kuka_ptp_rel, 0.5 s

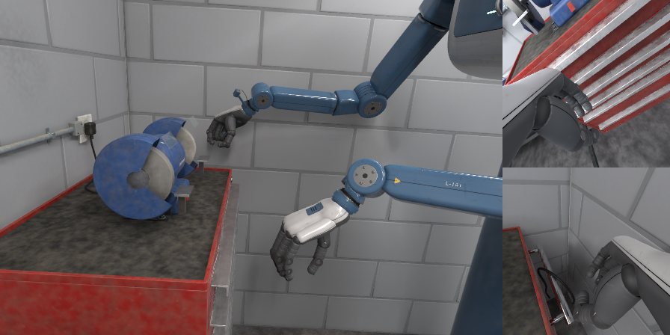R joints 15 31 -14 85 10 -55 73, 817 -450 1030, 31 29 -91, 67 -74 -1, 17, tips 24 40 155, 24 94 156, 9 62 106, -14 57 94, -30 56 84. L joints -7 14 -32 100 -15 -56 41, 538 103 867, 0 0 -100, -100 -1 0, 40, tips 21 -36 177, 30 -97 178, 5 -97 178, -18 -98 173, -39 -101 155. Torso joints 737. Camera 684 769 1315, -1 -96 -28, -100 0 6

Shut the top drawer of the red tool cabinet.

END
